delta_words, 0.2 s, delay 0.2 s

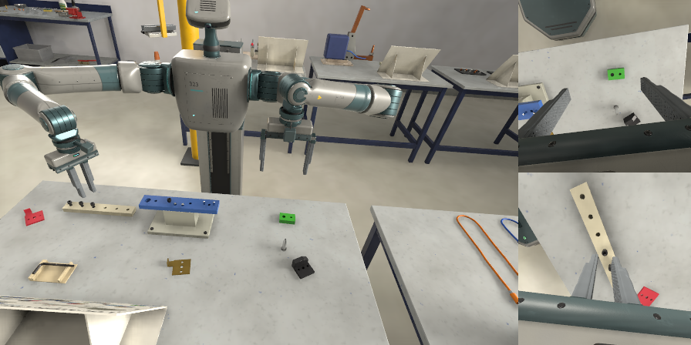R -539 635 714, 0 100 0, -54 0 -84, 25. L 111 514 731, 0 100 0, 100 0 -5, 128. Base. Camera 724, 4 59 81, 100 -6 0

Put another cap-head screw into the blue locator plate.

R down 34 L right 0 tipaway 0 B500500500
